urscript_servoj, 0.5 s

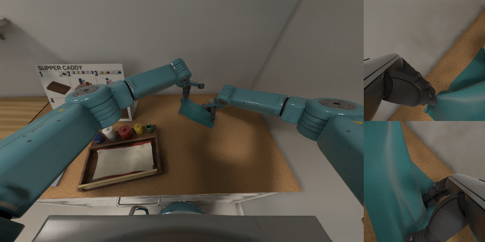R joints 80 28 -96 73 53 -55 59, 604 -167 824, -14 0 -99, 99 1 -14, 65, tips 15 7 124, 21 87 125, 4 87 126. L joints 83 0 -82 54 46 -62 52, 652 -23 929, 1 0 -100, -99 15 -1, 0, tips 16 -38 126, 22 -50 126, 3 -45 125. Torso joints 309. Base. Head 0 52. Camera 143 0 1357, 62 0 -79, 0 -100 0
servoj([1.3971, 0.4930, -1.6813, 1.2817, 0.9293, -0.9520, 1.0365]) # right
rq_move(81) # right
set_thumb([0.015, 0.007, 0.124]) # right
set_index([0.021, 0.087, 0.125]) # right
set_middle([0.004, 0.087, 0.126]) # right
servoj([1.4559, 0.0044, -1.4311, 0.9383, 0.7985, -1.0883, 0.9043]) # left
rq_move(255) # left
set_thumb([0.016, -0.038, 0.126]) # left
set_index([0.022, -0.050, 0.126]) # left
set_middle([0.003, -0.045, 0.125]) # left
set_torso([0.309])
set_base([0.000, 0.000, 0.0000])
set_head([0.0017, 0.9070])

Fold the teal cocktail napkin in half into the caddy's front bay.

servoj([1.3806, 0.5111, -1.6865, 1.3287, 0.8267, -0.9313, 1.1174]) # right
rq_move(110) # right
set_thumb([0.015, 0.013, 0.124]) # right
set_index([0.021, 0.081, 0.125]) # right
set_middle([0.004, 0.081, 0.126]) # right
servoj([1.4556, 0.0044, -1.4311, 0.9375, 0.7986, -1.0877, 0.9039]) # left
set_thumb([0.018, -0.070, 0.113]) # left
set_index([0.019, -0.030, 0.116]) # left
set_middle([0.005, -0.038, 0.120]) # left
set_head([-0.0002, 0.9075])
